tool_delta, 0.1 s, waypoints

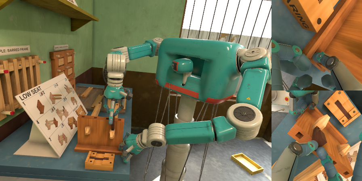R -64 305 607, 1 100 3, -100 1 -1, 2, tips 0 -7 123, 94 0 111, 0 8 124, -96 0 109. L -18 475 595, -62 68 40, -79 -52 -32, 6, tips 0 0 123, 19 0 91, 0 -19 91, -19 0 91. Base. Camera 505, 3 31 95, 99 -10 0

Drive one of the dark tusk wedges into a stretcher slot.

R497501524501500500499t500519486i498500501m500472479r504500503 L502498501501501500498t500498500i499500501m500499500r501500501 B500500500
